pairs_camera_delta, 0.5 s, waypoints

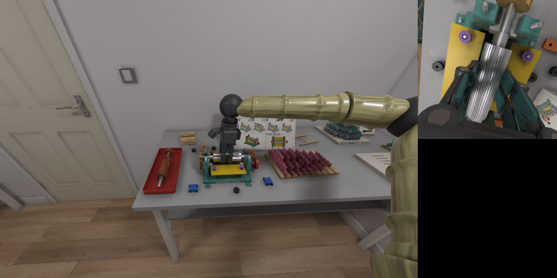R 75 74 631, -3 83 55, -5 -55 83, 39. Base. Camera 511, 0 -83 -55

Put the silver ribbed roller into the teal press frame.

position x=-1 y=+3 z=+2 rotation rx=+0.0 ry=+0.7 rz=-1.0 grip=-38 | base forward=+0 left=+0 turn_left=+0.0
